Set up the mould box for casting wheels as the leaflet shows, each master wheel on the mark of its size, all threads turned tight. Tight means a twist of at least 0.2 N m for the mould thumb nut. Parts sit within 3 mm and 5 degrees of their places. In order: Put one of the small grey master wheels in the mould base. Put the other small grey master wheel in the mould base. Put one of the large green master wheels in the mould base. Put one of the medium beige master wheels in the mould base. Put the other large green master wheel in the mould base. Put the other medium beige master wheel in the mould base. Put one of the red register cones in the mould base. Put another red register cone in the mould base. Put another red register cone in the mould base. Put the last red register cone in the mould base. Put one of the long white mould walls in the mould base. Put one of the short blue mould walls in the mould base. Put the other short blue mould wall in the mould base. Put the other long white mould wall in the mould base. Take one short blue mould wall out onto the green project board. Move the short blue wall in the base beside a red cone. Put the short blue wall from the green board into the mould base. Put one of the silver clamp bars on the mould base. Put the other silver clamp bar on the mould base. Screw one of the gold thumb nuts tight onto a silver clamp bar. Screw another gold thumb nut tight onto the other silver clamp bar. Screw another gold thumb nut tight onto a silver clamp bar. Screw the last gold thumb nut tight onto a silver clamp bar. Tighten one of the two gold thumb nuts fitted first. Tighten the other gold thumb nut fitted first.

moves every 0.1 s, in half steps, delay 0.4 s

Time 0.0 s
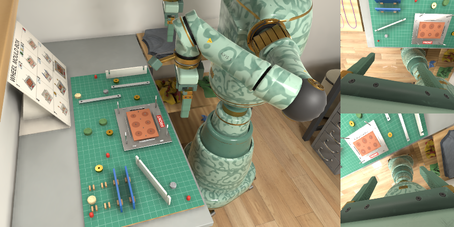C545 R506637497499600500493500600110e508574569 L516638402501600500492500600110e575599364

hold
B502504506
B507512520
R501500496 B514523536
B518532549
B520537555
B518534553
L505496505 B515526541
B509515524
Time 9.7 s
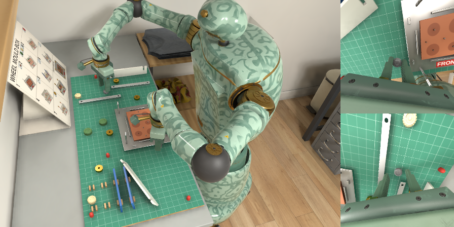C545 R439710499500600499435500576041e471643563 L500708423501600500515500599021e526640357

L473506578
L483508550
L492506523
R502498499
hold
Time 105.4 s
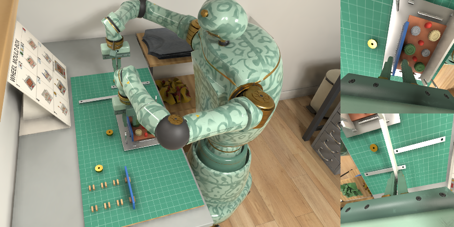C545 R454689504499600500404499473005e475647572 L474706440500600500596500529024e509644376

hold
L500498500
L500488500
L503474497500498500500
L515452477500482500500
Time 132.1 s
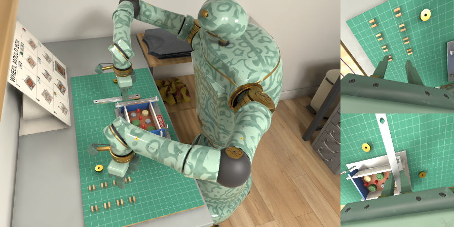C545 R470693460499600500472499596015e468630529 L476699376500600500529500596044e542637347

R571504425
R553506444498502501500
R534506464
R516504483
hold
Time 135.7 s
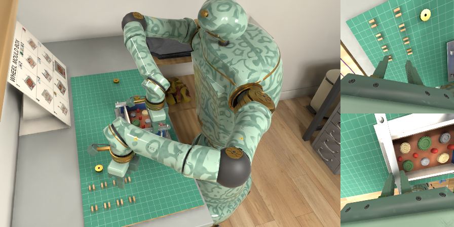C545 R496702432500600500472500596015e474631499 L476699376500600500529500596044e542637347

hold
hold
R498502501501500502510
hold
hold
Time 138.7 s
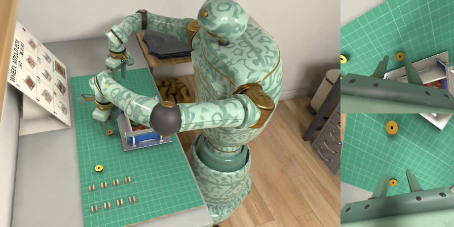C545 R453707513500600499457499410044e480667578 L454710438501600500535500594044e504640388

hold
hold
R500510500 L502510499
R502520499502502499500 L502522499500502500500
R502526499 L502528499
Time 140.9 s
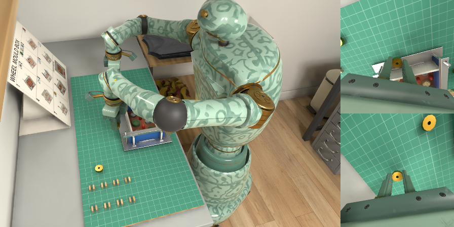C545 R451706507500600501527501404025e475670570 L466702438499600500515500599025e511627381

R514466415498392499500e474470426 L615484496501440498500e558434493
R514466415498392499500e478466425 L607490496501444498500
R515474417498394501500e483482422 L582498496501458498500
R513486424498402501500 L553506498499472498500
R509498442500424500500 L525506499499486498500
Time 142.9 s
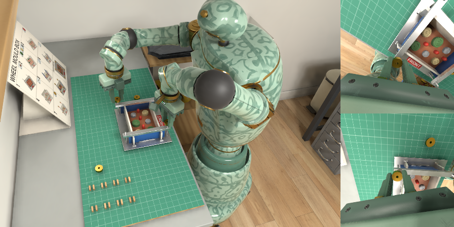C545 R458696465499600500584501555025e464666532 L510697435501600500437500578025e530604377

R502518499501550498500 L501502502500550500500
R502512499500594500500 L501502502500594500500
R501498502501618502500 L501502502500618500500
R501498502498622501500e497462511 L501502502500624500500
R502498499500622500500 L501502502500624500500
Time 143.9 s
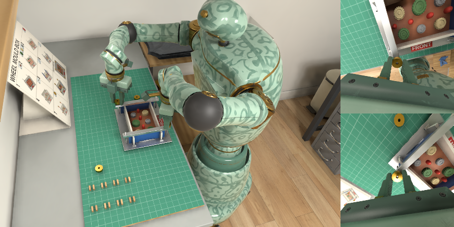C545 R458699465500600501586501449025e463656535 L510699436501600500541500591025e524620369

R499500498500622500500 L502502501500624500500
R499500498501622502500 L502502499500624500500
R500500500501622502500 L502502499500624500500
R500500500500622500500 L502502499500624500500e491556490
R498500501500622500500 L502502499500626500500
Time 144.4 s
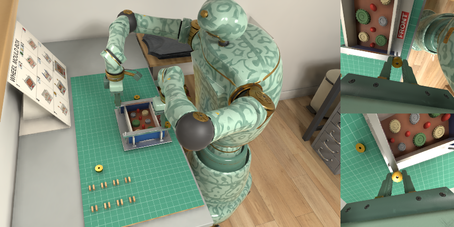C545 R459699464500600500493500400025e464644536 L510699436501600500600499504025e521632365

R498500501500622500500 L502500499500624500500
R498500501500622500500 L501502498500624500500
R498500501500622500500 L501502498500624500500e495556497
R498500501502622501500 L501502498500624500500
R499500502502624501500 L501502498500624500500
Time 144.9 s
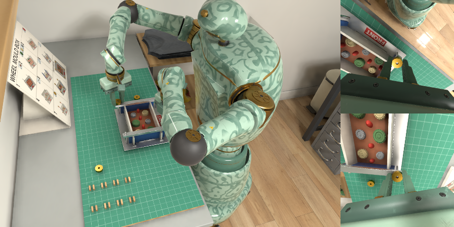C545 R458699464500600500408500462025e467633535 L510699436501600500547500412025e518645364

R499500502500624500500 L501502498500624500500e495556505
R499500502500622500500 L501502498500624500500
R499500502502622499500e515470486 L499502498500622500500
R499500502502622501500e506488492 L499502498500622500500e501524504
R499500502501622502500e500500500 L499502498500624500500
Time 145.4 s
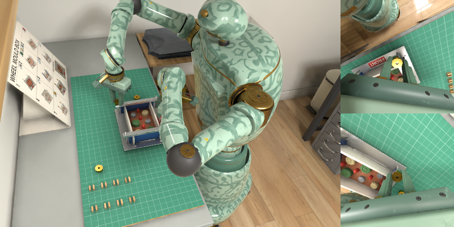C545 R458699464499600500425500566025e471622532 L510699436501600500442501418025e517658364

R499500502501614502500e500498500 L499502498500616500500e500526506
R499500502500574500500 L499502498500574500500
L501502498500530500500
hold
hold
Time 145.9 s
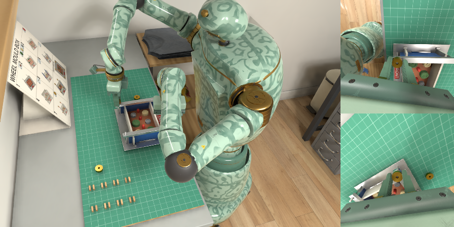C545 R458699464499600500525500597025e473618530 L510699436501600500401501515025e516667366

R499500502502498501517 L501502498500500500517
hold
hold
hold
R504498499500492500500 L500498500498490501500
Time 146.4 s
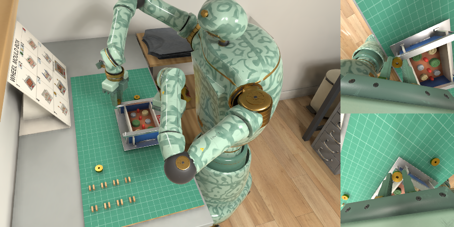C545 R458699464500600499546501589025e473617530 L510699436501600501407500537025e516668367

R504494499500450500500 L502494499500450500500
R501490498500406500500 L502492501500406500500
R499490498500382500500 L502492501500382500500
R500496500500378500500 L502496501500378500500e504452491
R500500500500378500500 L502498501500378500500
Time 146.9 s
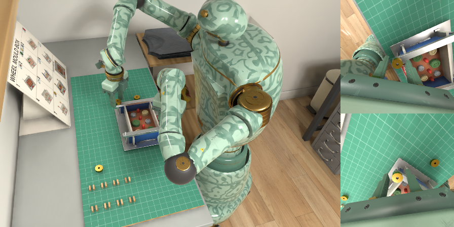C545 R458699464499600500541500591042e472619531 L510700435501600500405500531042e516666366

R502500499502378499500 L503498503502378499500
R502498499500378500500 L501498502502378499500
R504500499500378500500 L502498501500378500500
R504500499500378500500 L501498502500378500500
R502500499500378500500 L501498502500378500500e508454500
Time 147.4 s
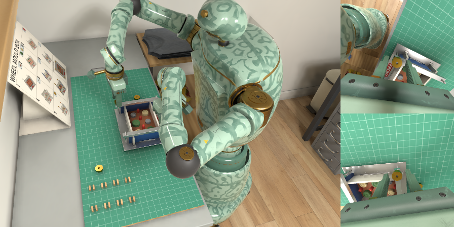C545 R458697464499600500440500580042e467630535 L510699435501600500426501433042e517652364

R502500499500378500500 L501498502500378500500
R502500499501376502500 L501498502500378500500
R502500501501376502500 L501498502500378500500
R502500501502378499500 L501498502500378500500
R502500501502378499500 L501498502500378500500
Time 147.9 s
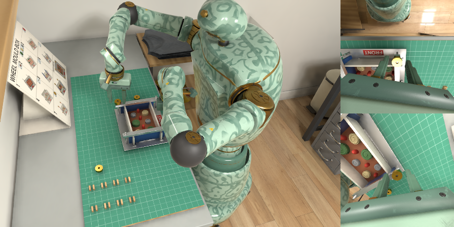C545 R458697464500600500402500483042e465642536 L510699436501600501527500404042e520639364

R502498501500378500500 L500498500500378500500
R502498501500378500500e499548496 L500498500502378499500
R501500502500378500500 L500498500502378499500
R501500502500378500500 L500498500500378500500
R501500502500378500500 L500498500499378498500
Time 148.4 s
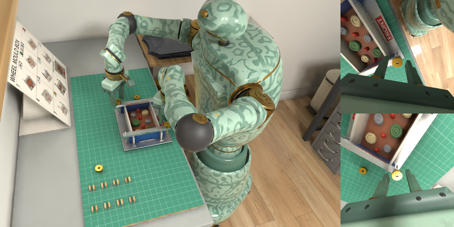C545 R458698464500600501472500404042e464652535 L510699436500600500598500481042e522625367

R501500502500378500500 L500498500499378498500
R500500500500378500500e503520495 L502500499502378499500
R500498500500378500500e501506498 L502500499500378500500
R500498500501378502500e501498502 L502498499500378500500e515466523
R500504500500378500500 L501502498500378500500e507486511
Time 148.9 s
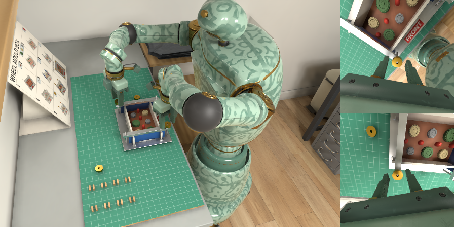C545 R458698465500600501573500432042e464664533 L510699436501600500560499580042e526612372

R498506501500386500460e503526495 L501506498500386500460e502494508
R500506500500428500460 L499506498500426500460
R500500500500472500463 L501500502500472500473
hold
R500500500500508500500 L502500499500508500500
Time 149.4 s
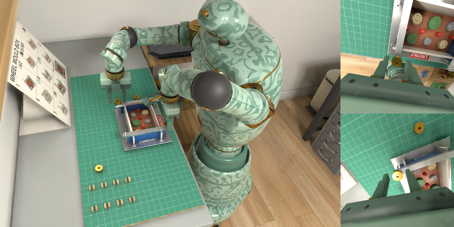C545 R458698465499600501594500535042e464667532 L510699435501600500456500590041e529605377

R500500500501550502500 L501500502500550500500
R501500502501596502500 L501500502500596500500
R501500502500620500500 L501500502500618500500
R501500502500624500500e497460511 L501500502500622500500
R500500500501624502500 L501500502500624500500
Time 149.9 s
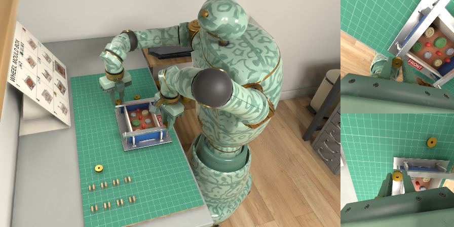C545 R458698465500600501586500550025e464667532 L510700435501600500441500581025e529606377

R500500500501624502500 L501500502500624500500
R500500500500624500500 L501500502502624499500
R500500500500624500500 L502500501500622500500
R500500500501624502500 L502500501500622500500
R500500500501626502500 L502500501500622500500
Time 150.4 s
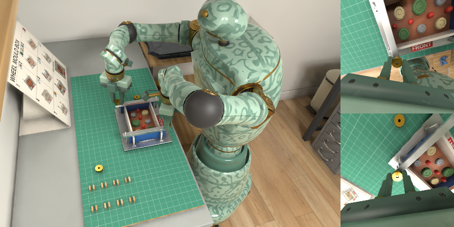C545 R459699465500600500586500450025e464656535 L510700436501600500542500591025e524619369

R499500498500626500500 L502500501500622500500
R499500498500624500500 L502500499500622500500
R499500498500624500500 L502500499500622500500
R500500500500624500500 L502500499500624500500
R498500501500624500500 L502500499500624500500e490558494
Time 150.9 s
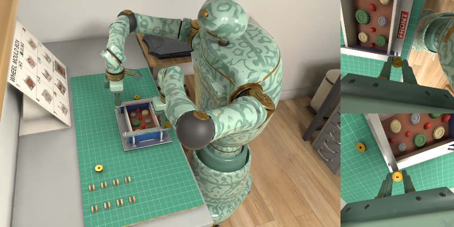C545 R459698464500600500493500400025e464644536 L510699436501600500600499503025e521631365

R498500501500624500500 L502500499500622500500
R498500501502624499500 L502502499502622499500
R498500501502624499500 L502502499500622500500
R498500501500624500500 L501502498500622500500
R499500502500624500500 L501502498500622500500
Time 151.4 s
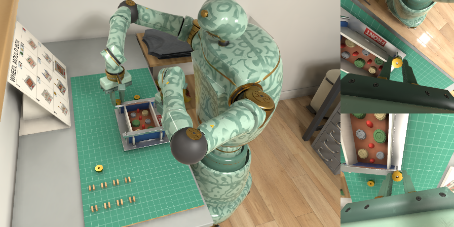C545 R458698464500600499408499461025e467633535 L510699436501600500547500412025e518645364

R499500502500624500500 L501502498500622500500e495556505
R499500502502624499500 L501502498499624498500
R499500502502624501500e515470486 L501502498499624498500
R499500502501624502500e507486494 L499502498500622500500e500534506
R499500504501624502500e502494499 L500502500500622500500e501518504
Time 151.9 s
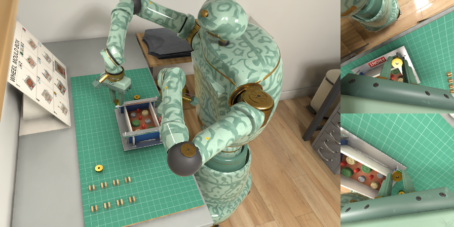C545 R458698464500600500424500565025e470622532 L510699436500600500442501418025e517657364

R499500504501616502500e502496499 L500502500500614500500
R499500502501574502500 L502502499500574500500
hold
R499500502500506500500
L502502499499500498500
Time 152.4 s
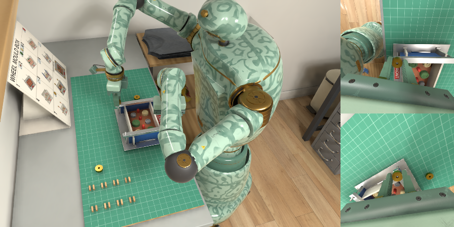C545 R458699464499600500525500597025e472618530 L510699435501600501401500515025e516666366

hold
hold
R499500502502500501517 L502502499498498501517
hold
hold
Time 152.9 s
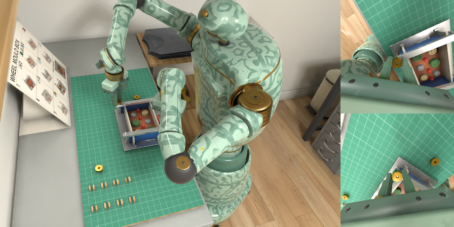C545 R458699464500600500546500589025e473618530 L510699436501600501407500537025e516667367

hold
R499500502500498500500
hold
R502500499500492500500 L502498499500492500500
R504496499500452500500 L502496499500452500500
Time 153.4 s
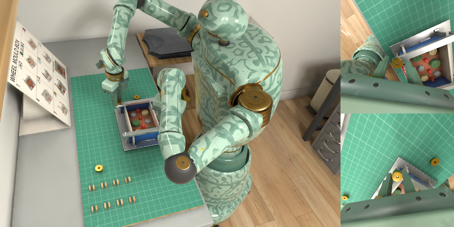C545 R458699464499600500546500589025e473617530 L510700435500600500407500536042e516667367

R501492498500406500500 L502492499500406500500
R500492500500382500500 L501494502500382500500
R500496500500378500500 L502496501500378500500
R501500498500376500500 L502498501502378499500
R501500498500376500500 L502498501502378499500e508458492
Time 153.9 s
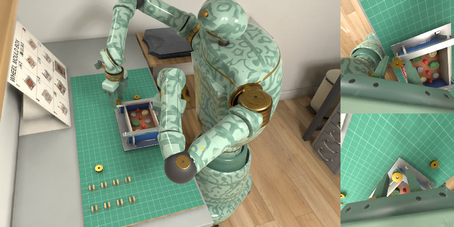C545 R458698464499600500524500597042e471621532 L510699435501600500401501514042e516662365

R502500499500378500500 L502498501500378500500
R502500499500378500500 L501498502500378500500
R504500499500378500500 L501498502500378500500
R502498499501378502500 L501498502500378500500
R502500501501378502500 L501498502500378500500
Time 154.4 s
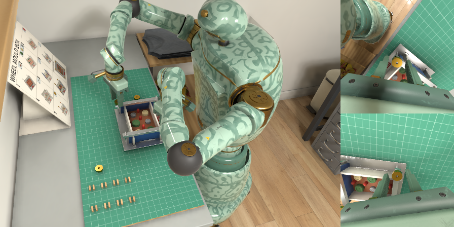C545 R458698464500600500424500565042e467633535 L510699436501600501443501418042e518649363

R502500501500378500500 L501498502500378500500
R504500501500378500500 L501498502500378500500
R502500501500378500500 L501498502500378500500
R502500501502378499500 L501498502500378500500
R502498501502378499500 L500498500500378500500e511458509
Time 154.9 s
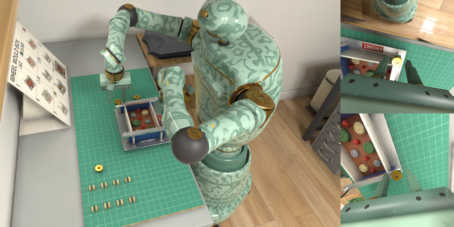C545 R458698464499600500408499461042e464644536 L510699436501600501548500412042e520635364

R502498499500378500500 L500498500502378499500
R501500502498378501500 L500498500502378499500
R501500502500378500500e502548491 L500498500499378498500
R501500502501378502500 L500498500499378498500
R500500500500378500500 L500500500500378500500
